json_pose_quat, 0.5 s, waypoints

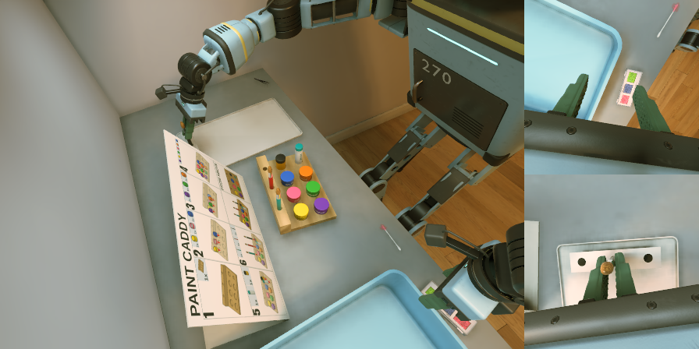R 744 -348 92, 41 5 -91, 14 -99 1, 11. L 457 338 170, 2 -14 -99, -98 -20 1, 60. Base. Camera 748 329 683, -20 -56 -80, -90 43 -8
{"right": {"position": [0.744, -0.348, 0.092], "rotation": [0.013, -0.974, -0.070, -0.213], "gripper": 0.011}, "left": {"position": [0.457, 0.338, 0.170], "rotation": [0.047, 0.772, -0.632, 0.051], "gripper": 0.060}, "base": [0.000, 0.000, 0.000]}

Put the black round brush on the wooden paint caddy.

{"right": {"position": [0.731, -0.330, 0.143], "rotation": [0.017, -0.975, -0.070, -0.211], "gripper": 0.008}, "left": {"position": [0.458, 0.338, 0.169], "rotation": [0.044, 0.771, -0.633, 0.050]}, "base": [0.001, -0.001, 0.000]}
